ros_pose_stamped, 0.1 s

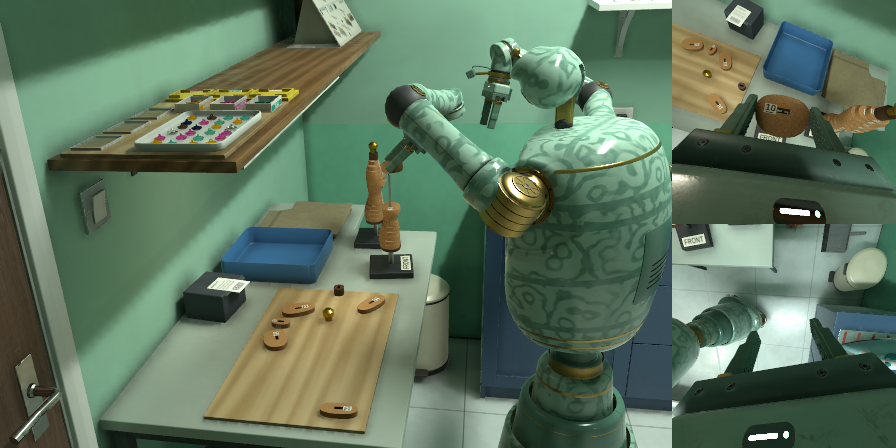R 481 -435 322, 11 23 -97, 70 -71 -9, 70. L 519 19 313, 57 42 -71, 60 -80 0, 71. Base. Camera -478 1397 843, 61 -70 -38, -77 -64 -5
right_pose: {position: {x: 0.4808, y: -0.4345, z: 0.3221}, orientation: {x: -0.920, y: -0.370, z: -0.097, w: 0.086}}
right_gripper: {position: 0.0695}
left_pose: {position: {x: 0.5189, y: 0.0194, z: 0.3128}, orientation: {x: -0.877, y: -0.289, z: -0.364, w: 0.122}}
left_gripper: {position: 0.0712}
base: {forward: 0.0000, left: 0.0000, turn_left: 0.000}

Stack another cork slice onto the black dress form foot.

right_pose: {position: {x: 0.4807, y: -0.4345, z: 0.3221}, orientation: {x: -0.920, y: -0.370, z: -0.097, w: 0.086}}
left_pose: {position: {x: 0.5214, y: 0.0195, z: 0.3113}, orientation: {x: -0.877, y: -0.289, z: -0.364, w: 0.122}}
left_gripper: {position: 0.0663}
base: {forward: -0.0001, left: 0.0000, turn_left: 0.000}
